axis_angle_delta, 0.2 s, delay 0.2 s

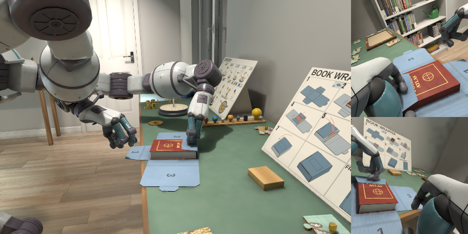R 590 38 841, 41 -6 -91, 68 -65 35, 26, tips 24 26 133, 25 90 135, 8 55 92. L 790 117 831, -25 -1 -97, 4 100 -2, 27, tips 24 -25 133, 25 -90 135, 8 -54 93. Base. Camera 749 -667 1145, 0 96 -28, 100 -1 -3

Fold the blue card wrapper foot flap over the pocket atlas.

right position: -0.6 -0.1 -2.3; rotation: -0.48 -0.11 -0.87 2.3; gripper: 2.6; thumb: 0.0 0.0 0.0; index: -0.1 0.0 0.0; middle: 0.1 0.0 0.0
left position: 0.1 0.1 -1.2; rotation: 0.94 0.32 0.14 1.3; gripper: 2.9; thumb: 0.0 0.0 0.0; index: -0.2 -0.5 0.4; middle: 0.0 0.0 0.0
base: 0.0 0.0 0.0
